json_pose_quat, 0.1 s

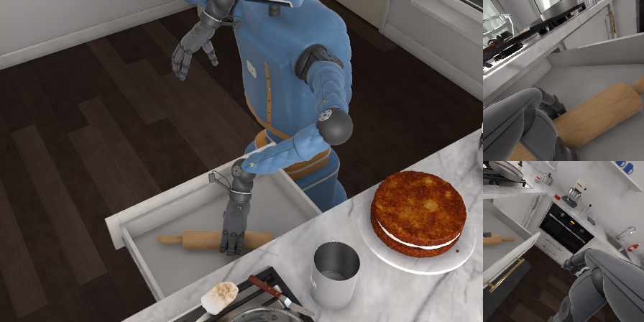R 423 27 365, 1 0 -100, 100 -1 1, 96, tips 17 -13 122, 29 106 123, 6 107 125, -18 107 121. L 562 410 32, 17 -5 -98, -55 -83 -5, 56, tips 17 -9 124, 27 -80 124, 6 -82 125, -16 -83 121. Camera 961 1184 1291, -35 -59 -73, -85 53 -2
{"right": {"position": [0.423, 0.027, 0.365], "rotation": [0.005, 0.709, 0.705, 0.002], "gripper": 0.096, "thumb": [0.017, -0.013, 0.122], "index": [0.029, 0.106, 0.123], "middle": [0.006, 0.107, 0.125], "ring": [-0.018, 0.107, 0.121]}, "left": {"position": [0.562, 0.410, 0.032], "rotation": [0.001, -0.952, 0.291, -0.090], "gripper": 0.056, "thumb": [0.017, -0.009, 0.124], "index": [0.027, -0.080, 0.124], "middle": [0.006, -0.082, 0.125], "ring": [-0.016, -0.083, 0.121]}}

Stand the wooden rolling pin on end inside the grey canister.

{"right": {"rotation": [0.004, 0.709, 0.706, 0.002]}, "left": {"position": [0.562, 0.411, 0.032], "gripper": 0.047, "thumb": [0.017, -0.014, 0.124], "index": [0.027, -0.075, 0.124], "middle": [0.006, -0.077, 0.125], "ring": [-0.016, -0.078, 0.121]}}
